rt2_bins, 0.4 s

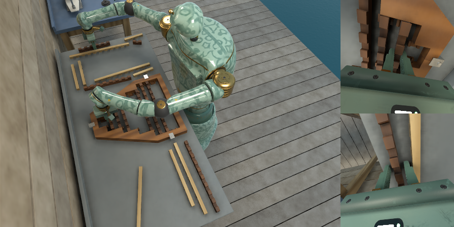R 473 -595 19, 0 0 -100, 17 99 0, 32. L 612 0 40, -1 0 -100, 98 -17 -1, 15. Base. Camera 653 669 1080, -28 -44 -86, -85 52 1

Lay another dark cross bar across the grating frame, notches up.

0 128 128 127 128 128 128 180 128 129 114 126 128 128 255 128 128 128
